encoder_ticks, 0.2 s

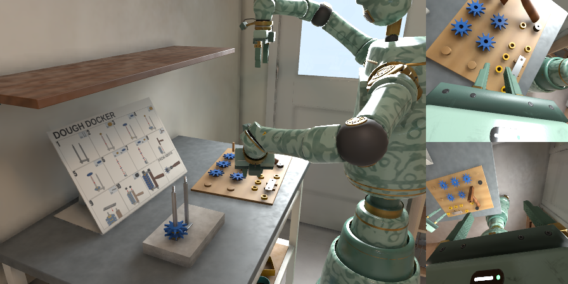R joints 134 23 -107 81 -95 116 -165, 495 -120 361, 0 0 -100, 0 -100 0, 110. L joints 60 79 -72 115 119 -54 145, 419 273 76, 20 -60 -77, -95 -32 0, 32. Torso joints 340. Base. Camera 179 1216 552, 34 -87 -36, -93 -36 -1
3569,2307,827,2964,965,3366,173,110,2728,2946,1225,3362,3403,1439,3697,32,340,0,0,2048

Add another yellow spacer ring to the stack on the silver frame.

3569,2307,828,2964,966,3366,174,110,2717,2907,1218,3352,3390,1433,3685,32,340,0,0,2048
